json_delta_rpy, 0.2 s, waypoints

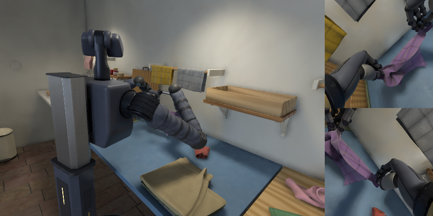R 535 -154 208, 17 -3 -99, 97 17 16, 0, tips 16 45 121, 21 59 126, 4 57 126, -13 51 122, -28 53 109. L 563 47 219, 17 -3 -99, -89 42 -16, 0, tips 13 -39 125, 22 -51 126, 3 -51 126, -13 -47 121, -27 -48 110. Base. Camera -486 -649 556, 82 50 -27, 53 -84 5

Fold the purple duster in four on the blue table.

{"right": {"position": {"x": -3.6, "y": -1.7, "z": 12.8}, "rotation": {"roll": 0.0, "pitch": 0.0, "yaw": -1.5}, "thumb": {"thumb_x": 2.6, "thumb_y": 23.2, "thumb_z": -12.1}, "index": {"index_x": -1.0, "index_y": -20.3, "index_z": -9.1}, "middle": {"middle_x": 0.6, "middle_y": -11.3, "middle_z": -5.3}, "ring": {"ring_x": 0.0, "ring_y": -0.3, "ring_z": 0.0}, "little": {"little_x": 0.5, "little_y": 0.6, "little_z": 0.0}}, "left": {"position": {"x": -1.3, "y": 3.9, "z": 6.9}, "rotation": {"roll": 0.1, "pitch": -0.5, "yaw": 1.0}, "thumb": {"thumb_x": 6.3, "thumb_y": -37.5, "thumb_z": -19.4}, "index": {"index_x": -3.0, "index_y": 21.4, "index_z": -9.5}, "middle": {"middle_x": 1.8, "middle_y": 10.0, "middle_z": -5.3}, "little": {"little_x": 0.1, "little_y": 0.0, "little_z": 0.0}}, "base": {"forward": 0.1, "left": 0.0, "turn_left": 0.0}}
